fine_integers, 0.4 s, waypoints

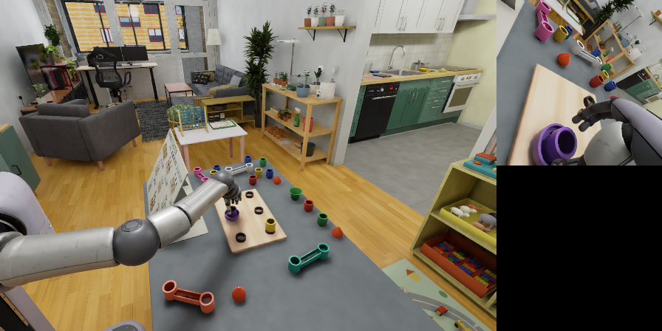R 648 8 71, 2 0 -100, 67 74 1, 48, tips 12 8 104, 21 69 105, 5 69 105, -8 35 49. Base. Camera 396 -637 636, 39 78 -49, 90 -44 0
64779,827,7085,11272,29147,129,4840,1237,817,10442,2054,6925,10542,480,6909,10506,-844,3503,4937,0,0,0

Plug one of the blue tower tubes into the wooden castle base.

67800,469,23333,12486,28482,753,5216,1236,628,10439,2052,7241,10525,476,7155,10495,-842,3344,5562,-3,-1,0
